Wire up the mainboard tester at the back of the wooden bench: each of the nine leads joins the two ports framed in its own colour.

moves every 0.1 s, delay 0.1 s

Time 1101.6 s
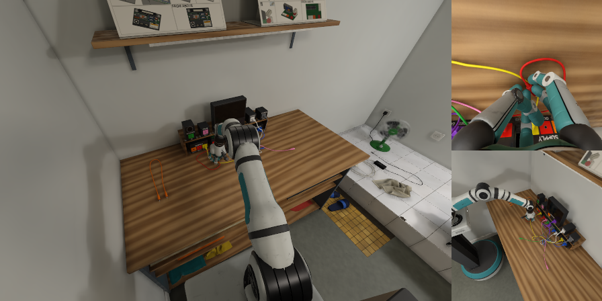C543 R488703445487599506410485541025t500528598i516495647m510515647r489513647l485495647e516589355

Rr510497497l503501500
hold
hold
hold
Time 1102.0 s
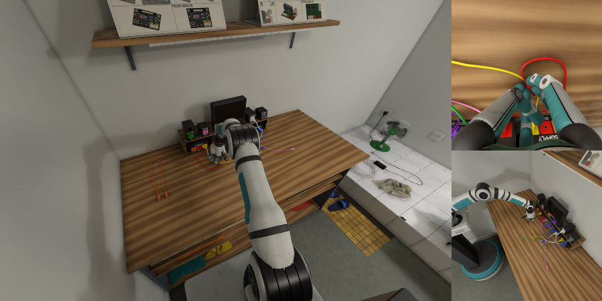C543 R488703445487599506410485541024t500528599i512496647m510514648r490512647l488496647e516589355

hold
Rm503504500r497504500
Rt500500499
hold
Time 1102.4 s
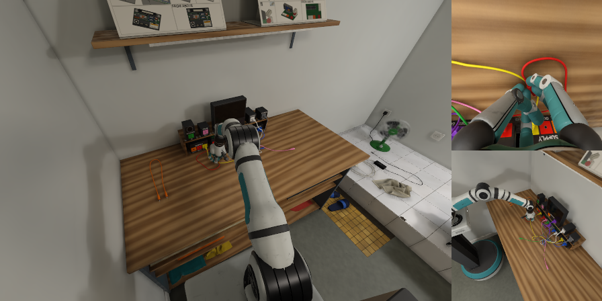C543 R488703445487599506410485541024t500528600i512496647m511514648r490512647l488496647e516589355

Rm503504500r497504500
Rt500500501r498504500
Rr498504500
Rm500501499r499503500
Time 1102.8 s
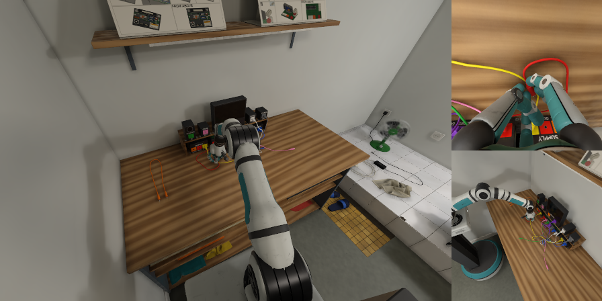C543 R488703445487599506410485541033t500528599i512496647m514519647r486517647l488496647e516589355

hold
hold
R499499499498497496500
R498499500496494493500t500500499
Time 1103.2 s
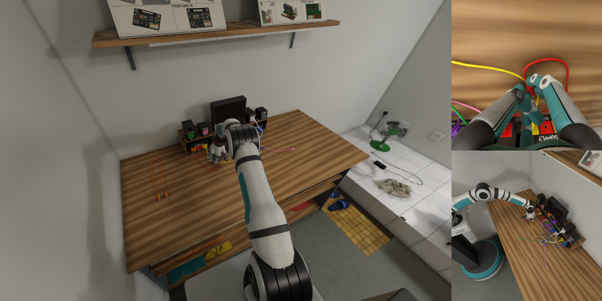C543 R488703445488599506410486541034t500528600i512496647m514519647r486519647l488496647e516589355

R498500500497495494500
R499501500498497496500
R500501499
R501502499
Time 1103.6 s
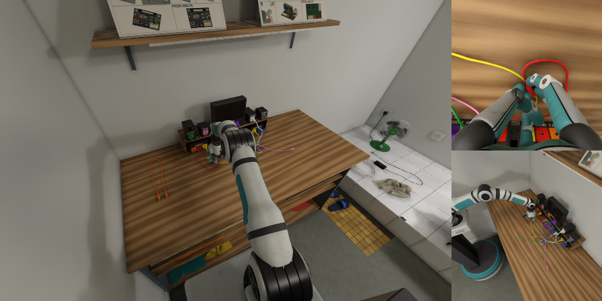C543 R484704446495600502407495536034t500528599i512496647m514519647r486519647l488496647e510594357

R501502499t500500501r500501500
hold
R501500499
R501500499
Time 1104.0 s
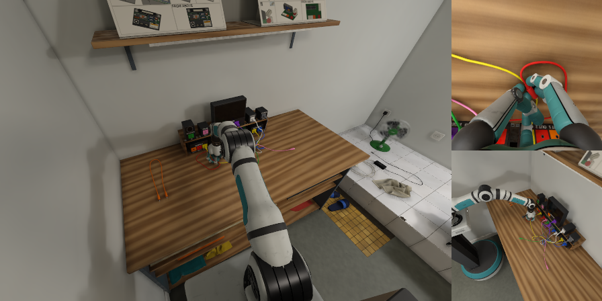C543 R484705446495600501407495536035t500528600i512496647m514519647r485520647l488496647e509595357

hold
Rt500500499
hold
hold
hold
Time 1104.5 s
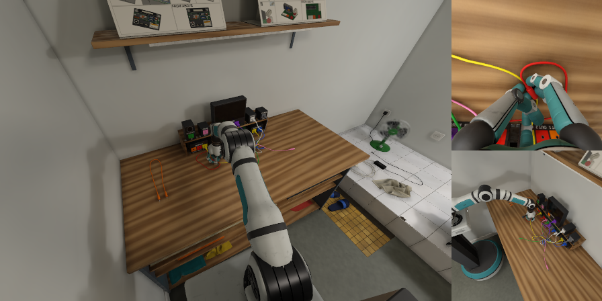C543 R484705446495600501407495536035t500528599i512496647m514519647r485520647l488496647e509595357

hold
Rt500500501
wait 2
Ri498501500m497496501r503496501l502501500
Rm497496500r503496500
Rt500500499m497496500r503496500
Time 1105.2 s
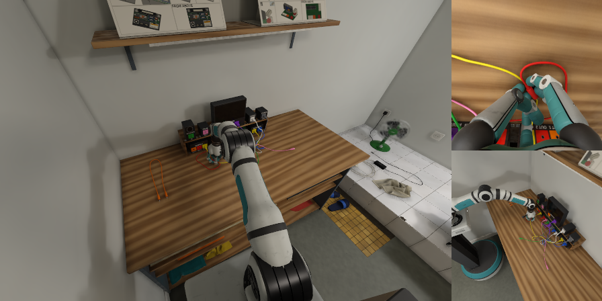C543 R484705446495600501407495536034t500528600i512496647m514519647r486520647l488496647e509595357

Rm497495500r503496500
Ri498501499m497496500r504497500
Ri497502498m496497500l501500499
Rm493495498r506496499l502501499
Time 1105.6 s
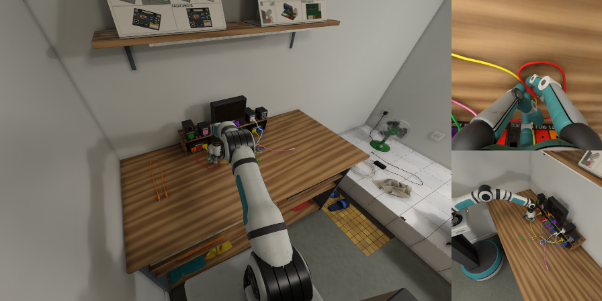C543 R484705446495600501407495536029t500528599i510496647m512515648r487516649l489497647e509595357

Rt500500501i496503497m491495496r508495497l503501498
Rm491496496r510494495l504501498
hold
hold
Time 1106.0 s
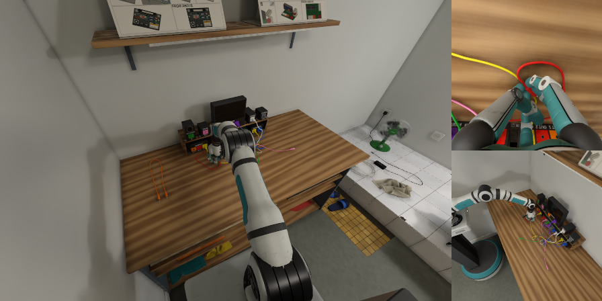C543 R484705446495600501407495536026t500528600i509497646m511513648r488514649l490496647e509595357

hold
R501497500t500500499i500500501m498502499r503499498l501501500
R501496500m498504499r504500498l502502499
R500496499m497506500r505500498l502503499
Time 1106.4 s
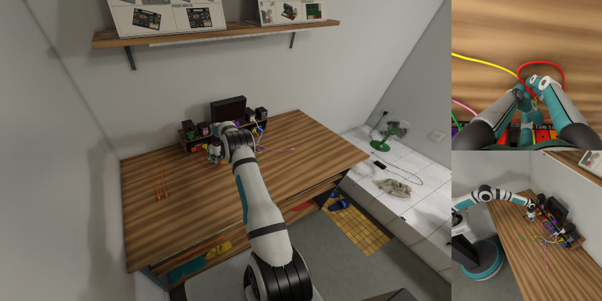C543 R484705446495600501407495536027t500528599i510497647m512514648r488515648l490496647e509595357

R500495499i498500500m495505499r507499497l503503499
R500494499i497500498m492502497r509497496l503502498
R501494499t500500501i495499497m490498496r510495495
R501495499
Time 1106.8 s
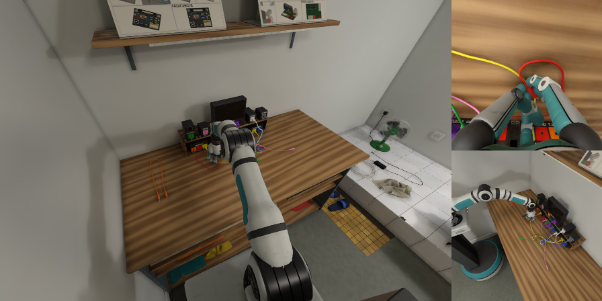C543 R484703446495600501407495536030t500528599i511497648m512517648r488516648l491498647e509594357

hold
Ri499500499m497495499r504495498l500497500
Ri499501499m498496500r505493497l500496500
Rt500500499m497496500r506493496l500496500
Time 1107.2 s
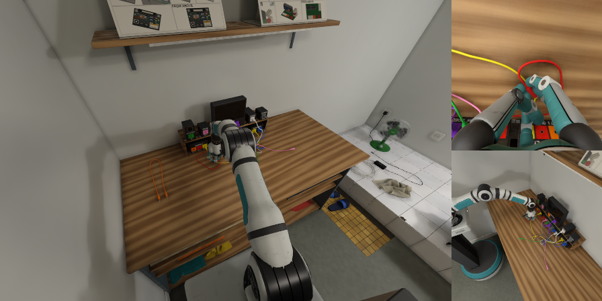C543 R484702446495600501407495536028t500528600i510496647m512515647r488515648l490497647e509593356

Ri497502499m494496499r508494496l501498500
Ri496503498m492497497r510495495l501501500
R499498499501501501500i495504498m490498496r511497495l501502500
R496496499502503502500
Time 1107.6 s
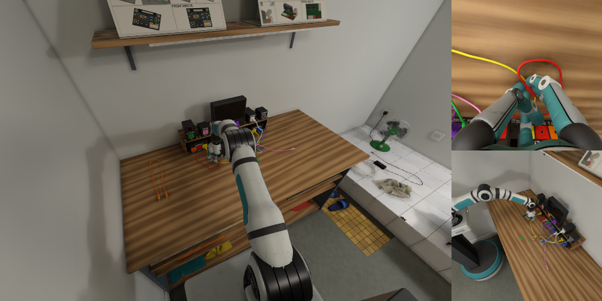C543 R484702446495600501407495536025t500528599i511496647m512512648r489512647l490494647e509594356

R493495499502507502500
R490495499501510503500t500500501i499501499m497502499r503502500l501503499
R486496501502513504500m497504499r505503499l502505498
R484497502503516505500i500500499m496505499r507503499l502505497
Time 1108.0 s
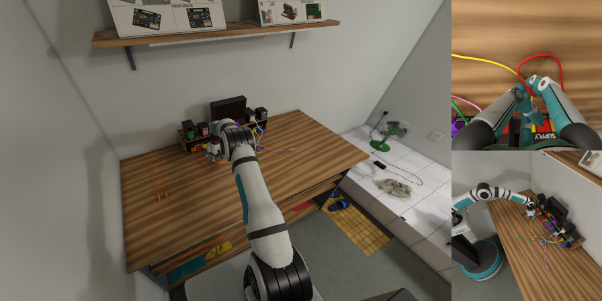C543 R480701446492600505412491547027t500528599i510497647m512514648r488513647l490496647e509591355

R482497504503517505500i500500499m494503498r509501498l503504497
R482497507503517505500i499499499m491499497r510498497l504502498
R482498510504517504500t500500498i497499498m488496495r510495495l503498499
R482500511505517504500
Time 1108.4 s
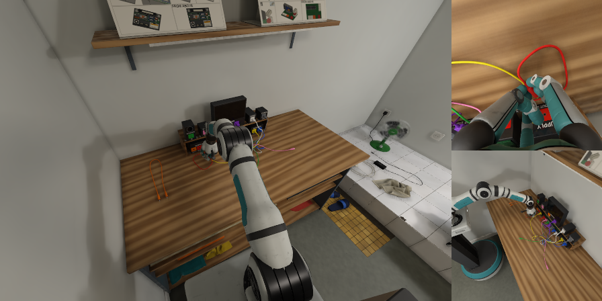C543 R472700449487598512427483567030t500528600i511497647m513517648r490516648l491500645e507591355

R483501511504517504500
R485501512504516504500t500500501i498501500m495495498r502496498l498497502
R486501513504514503500t500500502i496502499r503495498l498496502
R488501512504511502500m495496499r505495498l498496502
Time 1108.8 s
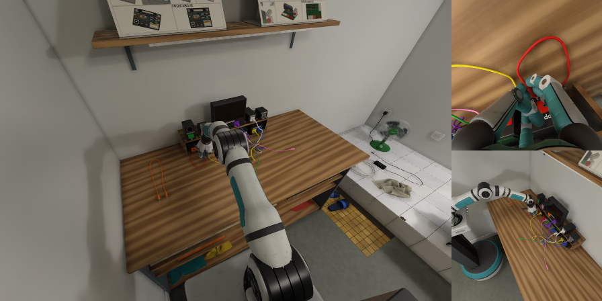C543 R465701454486597521447475581027t500528599i511496647m512515647r488514647l491497646e503594355

R492501510503509501500i496503499m494496498r508496497
R494500509502507501500i496503499m492497498r510497497l500500501
R496500506m491497496r511498495l501502499
R498500504
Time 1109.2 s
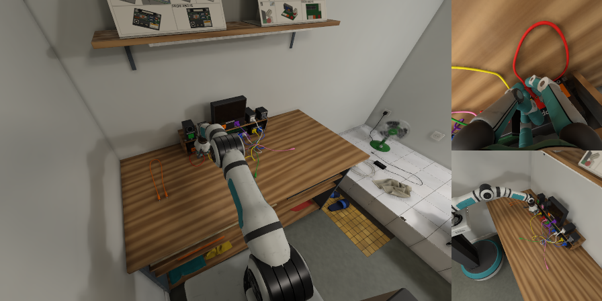C543 R461702459488596526458471586025t500528600i509497648m511513648r488512648l489494648e501599355

R500499501501500500500
R501499500
Rt500500499i505499500m497501498r504501499l502502498
Ri505500501m497502499r506501500l504503498
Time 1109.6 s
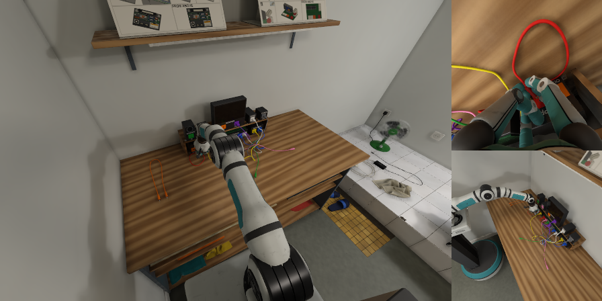C543 R460702460488596527458471586025t500528600i509497648m511513648r488513647l489496647e501600356

Rt500500501i505500501m496503499r508501499l505504498
Rt500500501i501500499m493501497r510500498l504504498
Ri498500499m490498496r510498497
Ri497500499m488496495r509497496l501500500
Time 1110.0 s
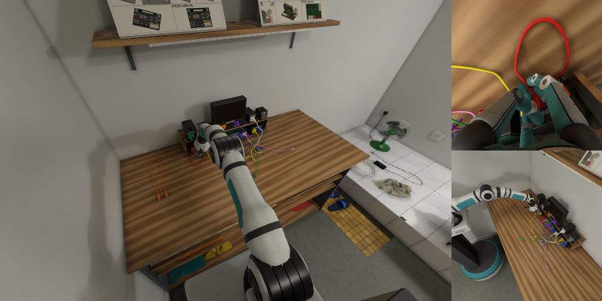C543 R460702460488596527458471586029t500528600i513497648m513516648r490515648l492499646e501600356

hold
hold
R500499501501500501500
R499500503
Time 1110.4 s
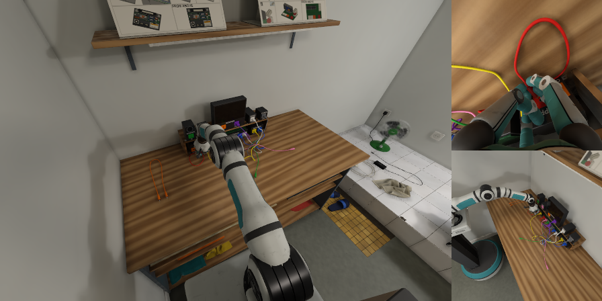C543 R460702460487596527458470586027t500528600i512496648m512515647r490514648l492498647e501600356

R499500504501500501500
R499499504
R499498504
R499499503
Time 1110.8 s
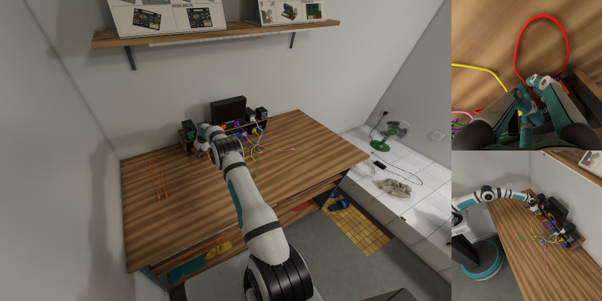C543 R459702462486595528458469585027t500528600i512496648m512515647r490514648l492498647e501602356

hold
R500498501
hold
hold
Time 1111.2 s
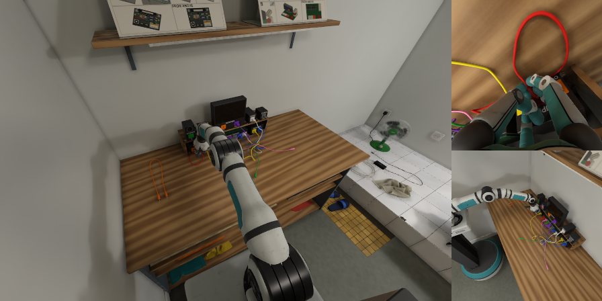C543 R459702463486595528458469585027t500528600i512496648m512515647r490514648l492498647e500604356

R500498500
hold
hold
R501497500i497502498m495497499r501499498l497499500
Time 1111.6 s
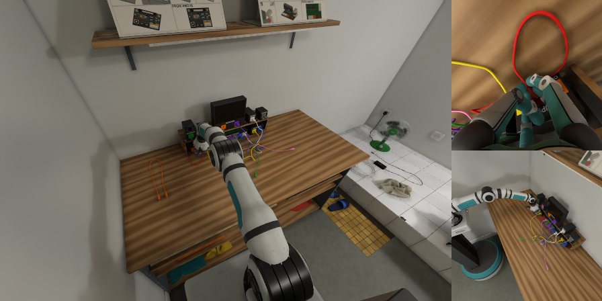C543 R459702463486595528458469585027t500528600i511496648m512515647r490514647l492498647e500605357

R501497501501500500500i495502497m494498499r502499498l495498501
R501497501i493503497m493499500r503499498
R500498500t500500499i494503497m491499499r506499498l497499500
R500498500t500500498m490500498r508499497l501500499
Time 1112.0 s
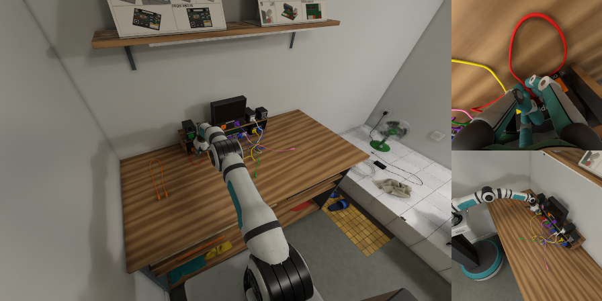C543 R459701464487595528458469585025t500528600i508497646m511512648r488513647l487496647e500605357

Rt500500499i497503498m491501497r510499497l504501498
hold
R500499500
hold
